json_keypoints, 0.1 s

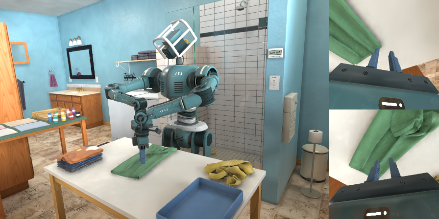R 397 -3 969, 0 0 -100, -88 47 0, 27. L 537 125 939, 9 0 -100, 61 79 5, 27. Base. Camera 1227 849 1382, -76 -62 -20, -63 78 -5
{"right": {"points": [397.2, -3.8, 1089.1, 417.5, -14.3, 969.0, 376.5, 7.8, 969.2]}, "left": {"points": [526.9, 124.6, 1058.5, 551.6, 143.1, 940.1, 522.6, 105.9, 937.7]}, "base": [0.0, 0.0, 0.000]}

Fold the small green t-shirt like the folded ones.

{"right": {"points": [435.1, -18.2, 1081.1, 457.6, -25.8, 961.1, 414.2, -8.8, 961.0]}, "left": {"points": [531.7, 117.9, 1052.6, 557.4, 134.3, 934.2, 523.2, 101.8, 931.7]}, "base": [0.0, -0.3, 0.000]}
